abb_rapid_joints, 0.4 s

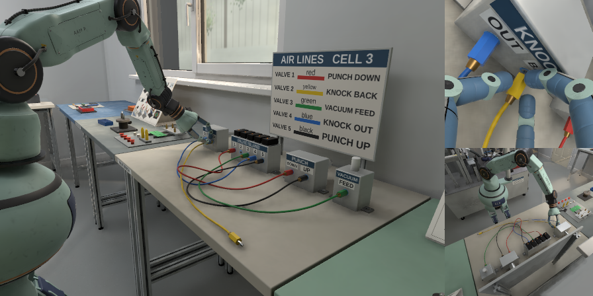R joints -35 55 83 92 -38 2, 612 289 53, 68 -21 -70, 13 -91 40, 20, tips 0 -15 142, 13 8 146, -14 19 147. Torso joints 274. Base. Camera -2 -705 349, 55 79 -28, 82 -57 0
MoveAbsJ [-35.5,54.5,83.5,91.8,-38.2,2.4], vmax, fine, tool0;
g_MoveTo 20.1;
Set_thumb [0.0,-15.4,141.8];
Set_index [12.6,7.8,146.2];
Set_middle [-14.4,19.1,146.9];
Set_torso [273.9];
Set_base [0.0,0.0,0.0];

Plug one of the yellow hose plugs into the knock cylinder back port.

MoveAbsJ [-35.5,54.6,83.4,91.9,-38.1,2.2], vmax, fine, tool0;
g_MoveTo 20.9;
Set_thumb [0.0,-17.4,144.8];
Set_index [15.7,6.9,148.3];
Set_middle [-11.2,17.5,148.0];
Set_base [-0.3,0.0,0.0];
